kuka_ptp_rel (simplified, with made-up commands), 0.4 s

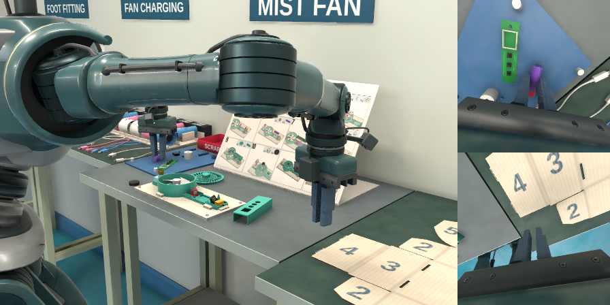R joints 106 64 -118 104 -86 76 -144, 439 -339 98, 0 0 -100, 3 -100 0, 10. L joints 98 71 -122 95 -89 66 -117, 429 426 23, 0 0 -100, -64 77 0, 16. Torso joints 371. Base. Camera -109 -980 452, 47 84 -27, 87 -49 0

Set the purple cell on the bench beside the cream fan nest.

R: PTP_REL {A1 -0.02, A2 0.03, A3 0.00, A4 -0.02, A5 0.00, A6 -0.02, A7 -0.05}
L: PTP_REL {A1 4.11, A2 1.07, A3 2.49, A4 5.23, A5 -0.08, A6 6.17, A7 10.18}
L: GRIP(10.9)
